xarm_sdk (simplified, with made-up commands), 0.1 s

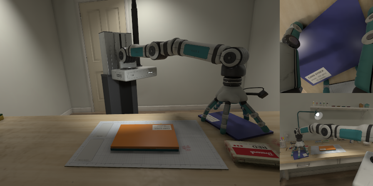R 818 -67 12, 0 0 -100, -44 -90 0, 158, tips 0 -91 147, 113 -36 129, 53 74 146, -54 73 146, -113 -37 129. Camera 1007 -665 285, -75 61 -25, 64 77 -6
arm.set_servo_cartesian([817.5, -66.8, 11.6, 180.0, -0.2, -26.1])
arm.set_gripper_position(850)
arm.move_thumb(0.0, -90.8, 146.5)
arm.move_index(112.8, -36.4, 129.0)
arm.move_middle(53.1, 73.6, 146.1)
arm.move_ring(-53.5, 73.5, 146.1)
arm.move_little(-112.7, -36.6, 129.3)

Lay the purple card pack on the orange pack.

arm.set_servo_cartesian([817.3, -67.4, 6.5, 179.9, -0.1, -26.1])
arm.set_gripper_position(801)
arm.move_thumb(0.0, -84.8, 146.5)
arm.move_index(112.0, -36.5, 128.7)
arm.move_middle(50.1, 68.6, 146.1)
arm.move_ring(-49.5, 68.5, 146.1)
arm.move_little(-112.8, -36.6, 129.6)
